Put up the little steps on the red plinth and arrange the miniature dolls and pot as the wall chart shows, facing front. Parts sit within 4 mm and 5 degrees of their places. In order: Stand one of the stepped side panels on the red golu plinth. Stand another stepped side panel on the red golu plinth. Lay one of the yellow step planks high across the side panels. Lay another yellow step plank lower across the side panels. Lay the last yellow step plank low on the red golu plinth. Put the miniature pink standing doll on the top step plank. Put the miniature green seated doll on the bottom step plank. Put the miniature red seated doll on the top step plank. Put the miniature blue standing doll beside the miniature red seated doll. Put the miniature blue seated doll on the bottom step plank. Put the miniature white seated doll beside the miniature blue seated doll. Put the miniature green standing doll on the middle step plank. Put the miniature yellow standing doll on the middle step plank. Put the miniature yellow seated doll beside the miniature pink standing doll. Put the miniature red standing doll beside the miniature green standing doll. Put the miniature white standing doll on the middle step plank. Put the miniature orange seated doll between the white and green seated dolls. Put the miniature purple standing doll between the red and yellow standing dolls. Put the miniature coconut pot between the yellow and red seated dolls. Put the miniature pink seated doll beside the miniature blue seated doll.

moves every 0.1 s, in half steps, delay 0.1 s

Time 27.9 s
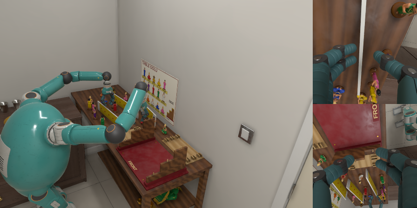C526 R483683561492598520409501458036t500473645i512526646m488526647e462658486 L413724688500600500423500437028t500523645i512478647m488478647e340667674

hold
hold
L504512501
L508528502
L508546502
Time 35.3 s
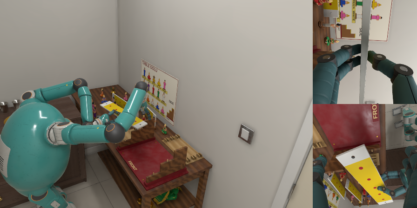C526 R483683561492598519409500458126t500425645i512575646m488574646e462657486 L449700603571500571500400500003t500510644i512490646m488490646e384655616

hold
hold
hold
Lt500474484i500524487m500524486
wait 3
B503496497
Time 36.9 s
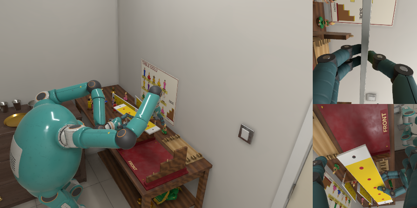C526 R507683545494598520406501467126t500425645i512575646m488574646e482657471 L477700590577500564500400500002t500510644i512490646m488490646e417655609

B530464475
B528466477
B526470479
B523474481
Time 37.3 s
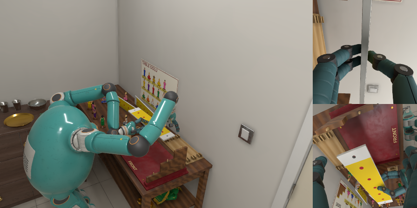C526 R525683533495598521404500473126t500425645i512575646m488574646e493657462 L498700579581500559500400500002t500510644i512490646m488490646e435655603

B519479485
B514484489
B508490493
hold
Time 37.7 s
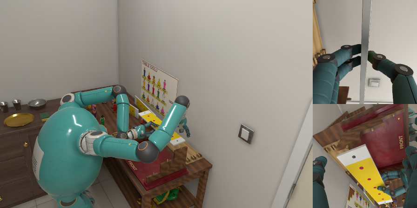C526 R537683523495598521403500477126t500425645i512575646m488574646e501657454 L512701571584500555500400500002t500510644i512490646m488490646e451655598

hold
hold
hold
hold
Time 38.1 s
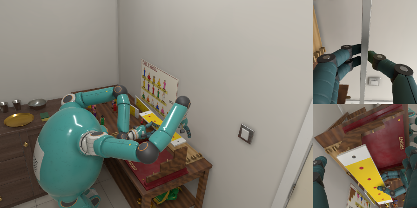C526 R537683522496598521403501478126t500425645i512575646m488574646e502657453 L512700570584500555500400500002t500510644i512490646m488490646e452655597

hold
hold
hold
L507502504500500502500
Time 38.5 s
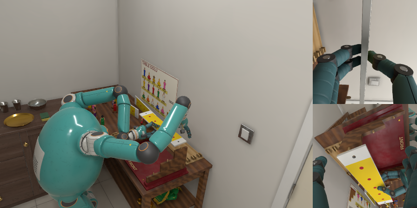C526 R537683522496598521403500478126t500425645i512575646m488574646e502657453 L513700570584500554500400500002t500510644i512490646m488490646e452655597

L515508507497500505500e496488499
L520518512497500505500e495486493
L520524510497500505500e497490487
L515524507e499496485
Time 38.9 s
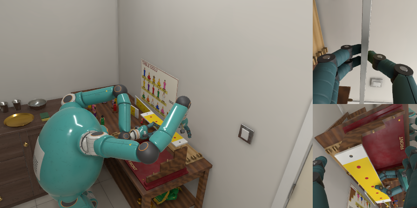C526 R537683522496598521403501478126t500425645i512575646m488574646e502657453 L515702572584503554503400502002t500510644i512490646m488490646e452654596

L507518504e500500490
L504512503e499498494
hold
hold
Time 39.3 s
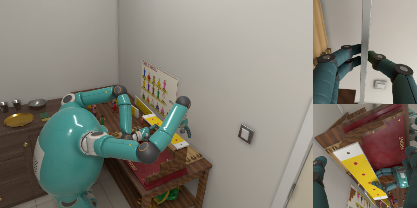C526 R537683522496598521403500478126t500425645i512575646m488574646e502657453 L518707573584505554504400503002t500510644i512490646m488490646e451653594

hold
L500502500
L500508500502500500500e499496487
L500510500e497494483
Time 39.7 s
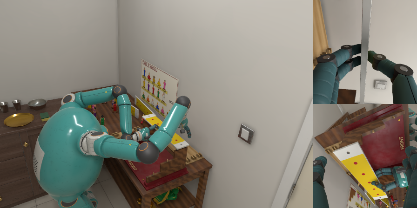C526 R537683522496598521403500478126t500425645i512575646m488574646e502657453 L518707573584505555505400503002t500510644i512490646m488490646e452653594

L500510498e498496481
L500510500e497496483
L500514500e498498481
L500512500e497498483
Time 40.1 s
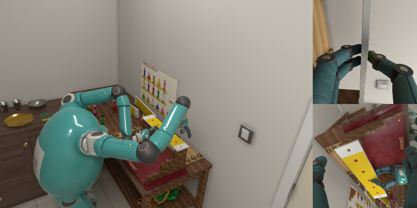C526 R537683522496598521402501478126t500425645i512575646m488574646e502657453 L518710573584505555505400502002t500510644i512490646m488490646e451653590

L498512500e499500485
L500506500e499500494
Le500500500
hold
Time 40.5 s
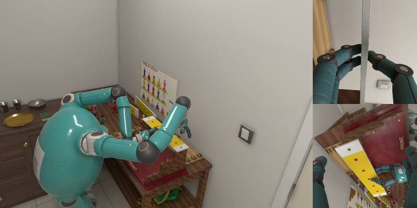C526 R537683522496598521403500478126t500425645i512575646m488574646e502657453 L518712573584505555505400502002t500510644i512490646m488490646e451652587

hold
Lt500480490i500519491m500518492
Lt500493497i500507497m500506497
Lt500501500i500499500m500499500
Lt500502500i500498500m500498500
Lt500503500i500497500m500497500
Lt500504500i500497500m500497500
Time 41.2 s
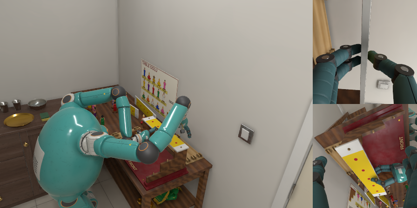C526 R537683522496598521403500478126t500425645i512575646m488574646e502657453 L518712573584505554505400502008t500512645i512488647m488488646e451652587

Lt500509500i500491500m500492500
Li500493500
hold
hold
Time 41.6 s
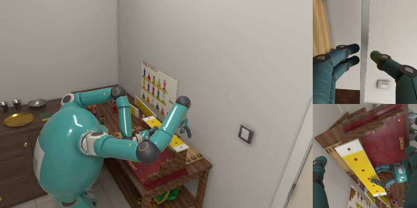C526 R537683522496598521403500478126t500425645i512575646m488574646e502657453 L518712573584505555505400502021t500519645i512481647m488482646e451652587

L496502499i500499500
L486502491m500499500
L473500482
L455496470
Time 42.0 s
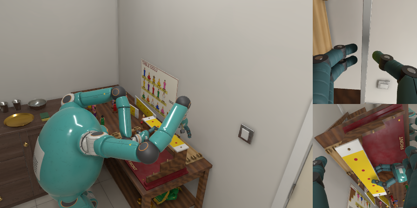C526 R537683522496598521403500478126t500425645i512575646m488574646e502657453 L516712572584505555505400502025t500522645i512479647m488480646e451652587

L443492461497500504500e486476468
L450466467488500518500e474438488
Re500500500 L466436478479498532500e464414533
L473424501471498543500e462414584
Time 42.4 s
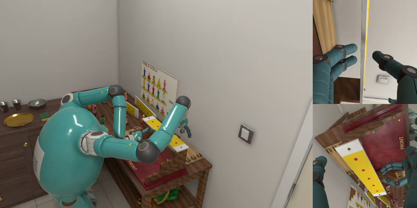C526 R537683522496598521403500478126t500425645i512575646m488574646e502657453 L505707565583516554514401508025t500522645i512479647m488479646e446641586

L477420522468498546500e459426610
L471448551474500537500e460450612
L466480577482500527500e467480618
L460502592488498520500e469500616
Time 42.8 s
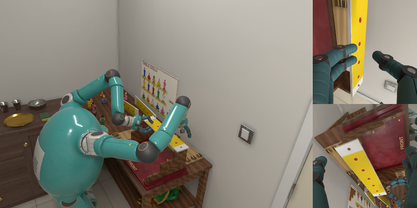C526 R537683522496598521403500478126t500425645i512575646m488574646e502656453 L500695569574547549539412526025t500522645i512479647m488479646e439630604

L459510600488496516500
L458512602488496516500
L459510600490496516500
L459512600490496516500e431506596
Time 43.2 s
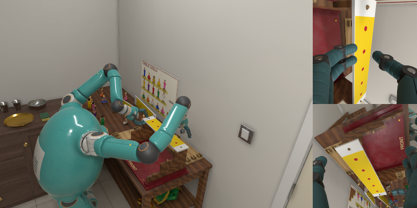C526 R537683522496598521403501478126t500425645i512575646m488574646e502657453 L489697593564562544552422535025t500522645i512479647m488479646e427631635

L458514602490496516500
L456512601488498516500
L456514601488498516500
L456512601491496514500e404524570
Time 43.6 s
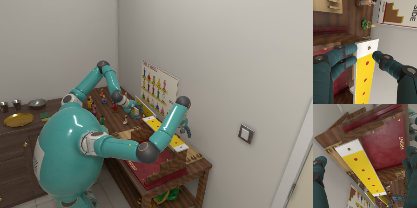C526 R537683522496598521403500478126t500425645i512575646m488574646e502657453 L481699612557572540559430541025t500522645i512479647m488479646e413634651

L458512602491496514500e400522557
L459512600488496516500e398526550
L457514599488496516500e402530541
L458512602488498516500
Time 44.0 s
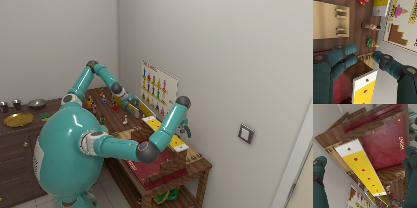C526 R537683522496598521402500478126t500425645i512575646m488574646e502657453 L470703636546582534566443549025t500522645i512479647m488479646e386642667

L458510602489498514500
L456514601488496516500
L456514601490496516500
L459516600491498514500
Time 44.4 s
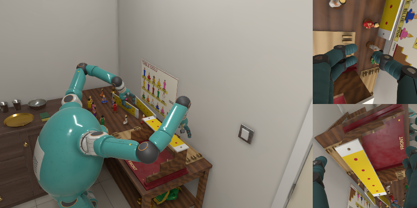C526 R537683522496598521403500478126t500425645i512575646m488574646e502656453 L462705656537589528570454554025t500522645i512479647m488479646e373647670

L459520600489498514500
L459522600488498516500e471512500
L459524598488498516500e480508500
L459524596491498514500
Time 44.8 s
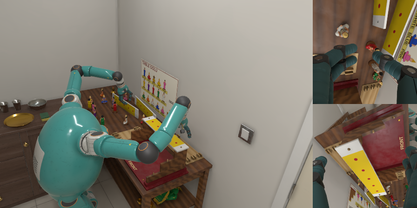C526 R537683522496598521403500478126t500425645i512575646m488574646e502657453 L452710680525595519574469560025t500522645i512479647m488479646e362652671

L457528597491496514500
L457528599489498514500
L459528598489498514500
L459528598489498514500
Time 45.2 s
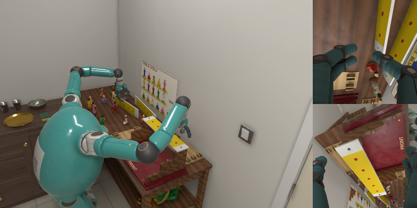C526 R537683522496598521403501478126t500425645i512575646m488574646e502657453 L444715698516598512575480563025t500522645i512479647m488479646e362655672

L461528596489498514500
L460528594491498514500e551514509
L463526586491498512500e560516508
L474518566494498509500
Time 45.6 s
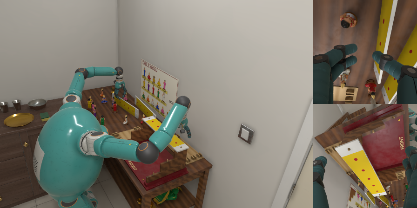C526 R537683522496598521402501478126t500425645i512575646m488574646e502656453 L435722719505600503576494565025t500522645i512479647m488479646e371658674

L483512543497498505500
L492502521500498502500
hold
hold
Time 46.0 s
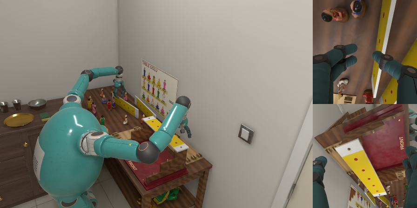C526 R537683522496598521403501478126t500425645i512575646m488574646e502657453 L430725729501600499575500566025t500522645i512479647m488479646e379661675

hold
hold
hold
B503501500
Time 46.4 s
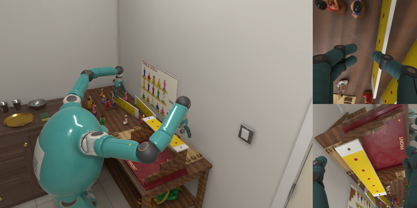C526 R537683522496598521403500478126t500425645i512575646m488574646e502657453 L430725729500600500575500566025t500522645i512479647m488479646e379661675

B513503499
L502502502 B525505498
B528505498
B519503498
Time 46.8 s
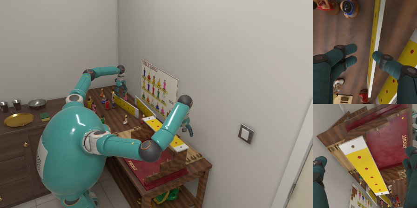C526 R542682526496598521402501478126t500425645i512575646m488574646e505657457 L436724734501600500575499566025t500522645i512479647m488479646e383661679

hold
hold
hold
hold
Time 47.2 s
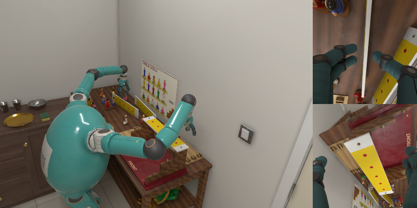C526 R544682527496598521402501478126t500425645i512575646m488574646e509657460 L438724736501600500575499566025t500522645i512479647m488479646e387661682

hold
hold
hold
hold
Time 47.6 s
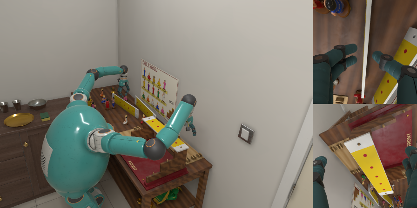C526 R545683528496598521402501478126t500425645i512575646m488574646e509657459 L439725736500600500575500566025t500522645i512479647m488479646e387661682

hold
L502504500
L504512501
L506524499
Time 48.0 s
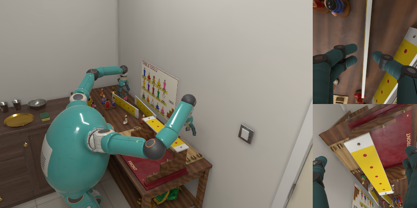C526 R545683528496598521402500478126t500425645i512575646m488574646e508657459 L439725736500600500575500566025t500522645i512479647m488479646e387661682

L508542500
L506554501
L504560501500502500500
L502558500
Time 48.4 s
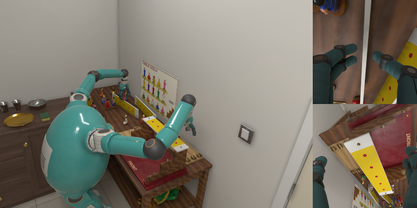C526 R545683528496598521402500478126t500425645i512575646m488574646e508657459 L440735736500600500575500566025t500522645i512479647m488479646e389665683

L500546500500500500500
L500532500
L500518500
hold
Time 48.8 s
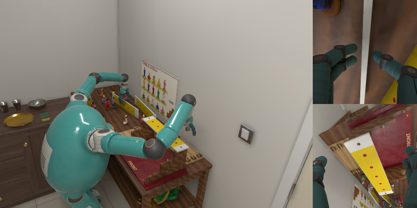C526 R545683528496598521402501478126t500425645i512575646m488574646e508657459 L440744736500600500576500565025t500522645i512479647m488479646e390669683

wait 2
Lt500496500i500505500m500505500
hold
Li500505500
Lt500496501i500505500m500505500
